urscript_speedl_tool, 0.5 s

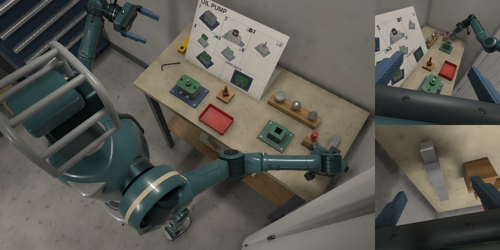R 430 1040 335, 33 86 39, -77 0 64, 110. L -215 770 764, 90 27 -35, -35 -4 -93, 110. Base. Camera 1100, -9 90 42, 100 9 0

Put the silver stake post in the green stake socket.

speedl(in_tool([0.003, 0.002, 0.004, -0.01, 0.00, -0.02]), a=5) # right
rq_move(0) # right
speedl(in_tool([0.000, 0.000, 0.000, 0.00, 0.00, 0.00]), a=5) # left
rq_move(0) # left
set_base([0.000, 0.000, 0.000])
